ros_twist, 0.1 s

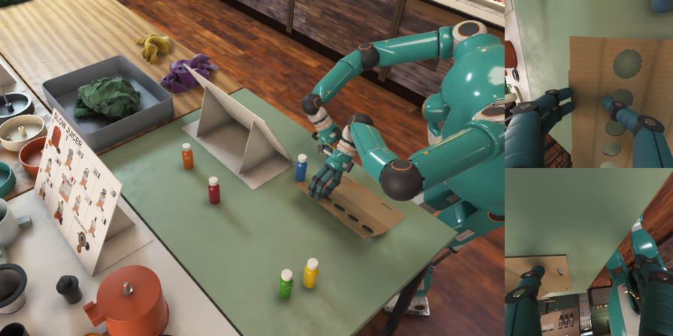R 399 63 24, -61 23 -76, -46 -88 10, 126, tips 0 -75 145, 12 74 147, -12 74 147. L 474 283 78, 35 46 -81, -51 -64 -58, 40, tips 0 28 145, 12 -31 147, -12 -28 146. Base. Camera 510 1200 1052, 13 -70 -70, -98 -19 1

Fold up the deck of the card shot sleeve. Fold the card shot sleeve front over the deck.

right_twist: {linear: {x: 0.000, y: 0.000, z: 0.000}, angular: {x: 0.00, y: 0.00, z: 0.00}}
right_gripper: {position: 0.126}
right_thumb: {thumb_x: 0.000, thumb_y: 0.000, thumb_z: 0.000}
right_index: {index_x: 0.000, index_y: 0.000, index_z: 0.000}
right_middle: {middle_x: 0.000, middle_y: 0.000, middle_z: 0.000}
left_twist: {linear: {x: -0.027, y: -0.044, z: 0.049}, angular: {x: 0.49, y: -0.35, z: -0.01}}
left_gripper: {position: 0.026}
left_thumb: {thumb_x: 0.000, thumb_y: 0.000, thumb_z: 0.000}
left_index: {index_x: 0.000, index_y: 0.000, index_z: 0.000}
left_middle: {middle_x: 0.000, middle_y: 0.000, middle_z: 0.000}
cmd_vel: {linear: {x: 0.000, y: 0.000}, angular: {z: 0.00}}
